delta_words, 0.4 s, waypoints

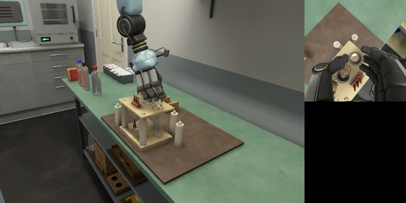R 28 315 800, 38 91 -17, -31 -5 -95, 35, tips 0 -29 175, 30 24 177, 0 30 178, -30 24 177. Base. Camera 550, 1 40 92, 100 -2 0

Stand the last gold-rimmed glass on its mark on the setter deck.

R left 2 down 12 near 1 close 15t500504499i500500500m500494499r500500500 B500500500
